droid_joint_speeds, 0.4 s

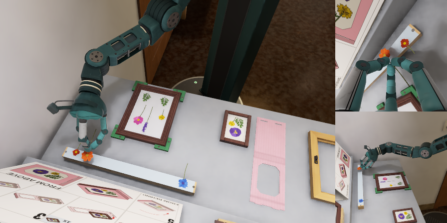R joints -8 43 45 74 -42 101, 727 221 64, 41 46 -78, -52 -59 -62, 3, tips 0 -12 153, 7 4 152, -8 4 152. Torso joints 682. Base. Camera 714 601 714, -31 -45 -84, -82 57 0

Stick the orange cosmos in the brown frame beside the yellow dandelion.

[-0.04, -0.31, 0.64, -0.44, -0.10, 0.54, 1.00, 0.000, 0.000, 0.000, 0.000, 0.000, 0.000, 0.000, 0.000, 0.000, 0.000, 0.000, 0.000, 0.000]
